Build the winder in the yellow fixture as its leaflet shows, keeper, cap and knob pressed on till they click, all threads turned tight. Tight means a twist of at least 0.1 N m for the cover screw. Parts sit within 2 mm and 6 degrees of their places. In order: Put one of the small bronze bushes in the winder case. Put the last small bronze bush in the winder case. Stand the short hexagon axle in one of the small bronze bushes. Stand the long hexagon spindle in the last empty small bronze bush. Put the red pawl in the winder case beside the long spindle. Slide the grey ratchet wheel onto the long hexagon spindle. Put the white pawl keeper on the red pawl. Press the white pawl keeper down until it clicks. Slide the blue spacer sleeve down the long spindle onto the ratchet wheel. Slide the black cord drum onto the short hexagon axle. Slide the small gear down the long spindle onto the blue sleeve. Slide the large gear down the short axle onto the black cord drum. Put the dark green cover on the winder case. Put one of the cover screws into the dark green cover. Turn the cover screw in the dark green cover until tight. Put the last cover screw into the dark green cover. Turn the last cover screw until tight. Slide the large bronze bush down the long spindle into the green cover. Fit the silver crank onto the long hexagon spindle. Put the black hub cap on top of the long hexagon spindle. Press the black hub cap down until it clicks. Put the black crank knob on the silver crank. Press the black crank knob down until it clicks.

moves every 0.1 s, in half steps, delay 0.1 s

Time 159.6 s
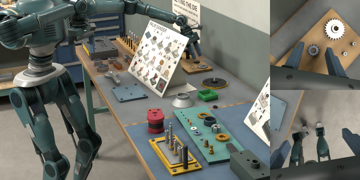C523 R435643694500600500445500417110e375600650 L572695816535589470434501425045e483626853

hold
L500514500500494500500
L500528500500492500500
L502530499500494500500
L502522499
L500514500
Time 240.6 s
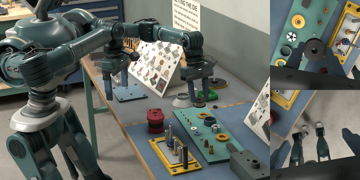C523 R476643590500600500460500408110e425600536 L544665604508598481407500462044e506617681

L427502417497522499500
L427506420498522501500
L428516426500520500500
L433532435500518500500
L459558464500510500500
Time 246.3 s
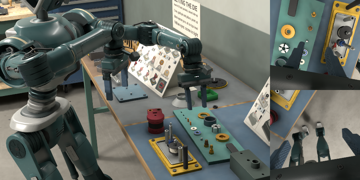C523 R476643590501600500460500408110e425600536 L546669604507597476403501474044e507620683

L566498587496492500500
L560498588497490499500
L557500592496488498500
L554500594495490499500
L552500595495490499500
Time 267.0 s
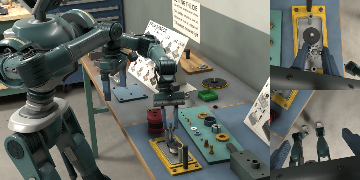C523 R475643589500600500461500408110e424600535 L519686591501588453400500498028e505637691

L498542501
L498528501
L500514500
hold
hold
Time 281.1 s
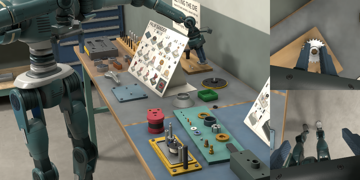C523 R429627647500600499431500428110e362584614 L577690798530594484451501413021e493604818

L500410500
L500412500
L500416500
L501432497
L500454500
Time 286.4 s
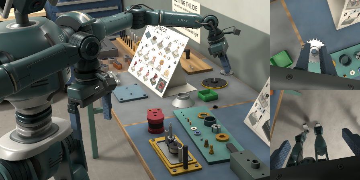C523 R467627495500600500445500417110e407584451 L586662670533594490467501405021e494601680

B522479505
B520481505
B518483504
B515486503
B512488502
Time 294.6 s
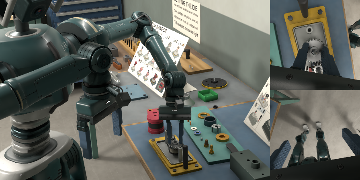C523 R474627475500600500447500415110e415584430 L522691581495594466401500514028e497604660

L506470499502478499500
L510470497502468499500
L513474495501464502500
L517476493501464502540
L518478492502464499540
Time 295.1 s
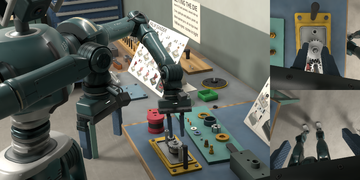C523 R474627475500600500447500415110e415584430 L524684580502594466400499491028e494603662

L520480491502462499540
L522484490501462502540
L522488490501464502540
L523490492500464500537
L523490492500462500500
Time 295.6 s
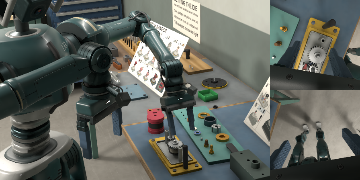C523 R474627475500600500447500415110e415584430 L530679578514595471411499455071e497603660

L522490490500462500500
L525492491503464501500
L523494492501464502500
L523494492500462500500e524494482
L523496492500462500500e527492478
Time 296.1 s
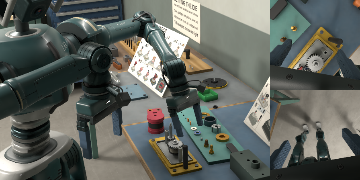C523 R474627475500600500447500415110e415584430 L537677575522595478432499427094e502602655

L523496492501464502500
L521498493501464502500
L521498493501462502500
L520498491500462500500
L520498491500464500500
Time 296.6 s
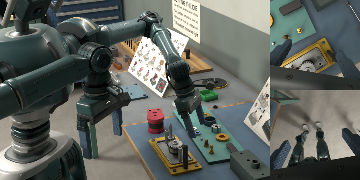C523 R474627475500600500447500415110e415584430 L542676573527596487459499409094e508602650

L520498491501464502500
L521498493501462502500
L519498494500462500500e519490468
L518500492500464500500e520492470
L518500492500464500500
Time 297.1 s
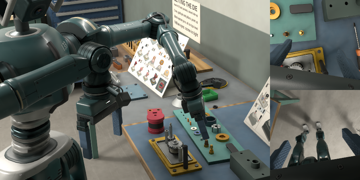C523 R474627475500600500447500415110e415584430 L548676571529596498496499400094e515600641

L519500494501464502500
L519498494501464502500
L520500491498462501500
L518500492498464501500
L518500492500464500500
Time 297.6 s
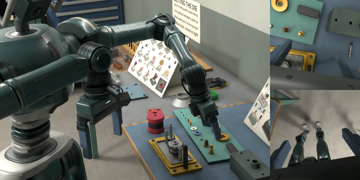C523 R474627475500600500447500415110e415584430 L553676569527596507528500404094e519601634

L518500492500464500500
L517502490501462502500
L519502489501462502500
L520500491498464501500
L518500492498464501500e510496473
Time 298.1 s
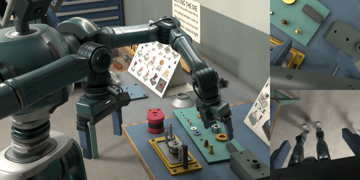C523 R474627475500600500447500415110e415584430 L559676566521596517562501422094e523602624

L518500492500464500500
L519500489500464500500
L519502489500464500500
L520502491500464500500
L519502489497462499500
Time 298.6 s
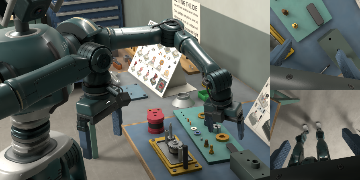C523 R474627475500600500447500415110e415584430 L564676564513596523585501448094e525602616

L519502489497462499500
L519502489500464500500
L521504488500464500500
L521504488500464500500
L521504488498464501500
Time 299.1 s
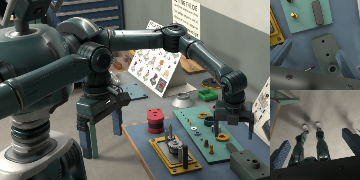C523 R474627475500600500447500415110e415584430 L570677561505597525598500481094e527605607

L523504487497464499500
L523506487499464498500
L522508485500464500500
L518512487500466500500
L516516491499472498500
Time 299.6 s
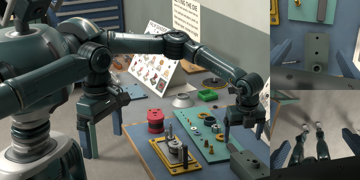C523 R474627475500600500447500415110e415584430 L576679557496597525599500515094e527608595

L509522495499480498500
L505524497499490498500
L502516499
L500504500500500500500
hold
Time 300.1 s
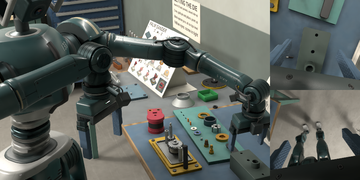C523 R474627475500600500447500415110e415584430 L578684556494597524596499528094e527611592

hold
L499510505
L500520512
L500524509
L501526502
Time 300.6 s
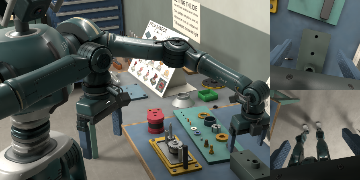C523 R474627475500600500447500415110e415584430 L578686558494597524596499528094e526613592

L500534500
L500540500
L500540500
L500534500
L500526500
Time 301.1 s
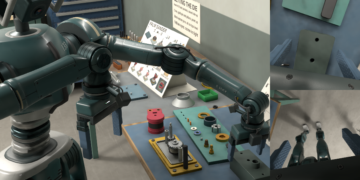C523 R474627475500600500447500415110e415584430 L578695558494597524596500528094e525617589

L500516500
L500508500
L500504500
hold
hold
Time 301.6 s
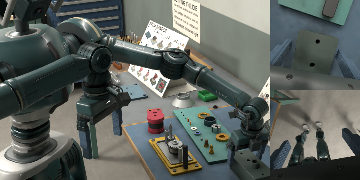C523 R474627475500600500447500415110e415584430 L578699558494597524596500528094e524620587

L500500500500500500460
L500500500500500500460
L500500500500500500460
L500500500500500500460
L500500500500500500460
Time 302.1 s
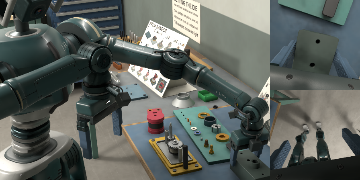C523 R474627475500600500447500415110e415584430 L577699558494597524596500528072e524620587

L500500500500500500490
L500500500500500500490
L500500500500500500490
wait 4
L500478500
L500456500500502500500
L503446501500516500500
L500450500500530500500
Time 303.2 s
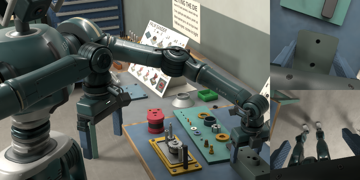C523 R474627475500600500447500415110e415584430 L578693558494597524597500526072e526615591

L500454500498536501500
L499458503498536501500
L498462501500536500500
L496462500500536500500
L494464501498536501500
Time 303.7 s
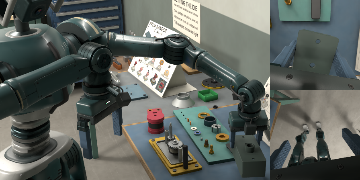C523 R474627475500600500447500415110e415584430 L577683558501597525600500495072e527609597

L495464503497538499500e501470534
L493466504498538501500
L490466503500536500500
L489470504500536500500
L486470503498536501500
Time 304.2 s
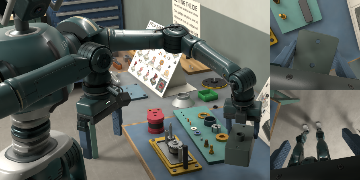C523 R474627475500600500447500415110e415584429 L575674559510597523592500461072e527603606

L484472504498536501500
L484472504500538500500
L482474505500538500500
L481478506498536501500
L479480507499536503500
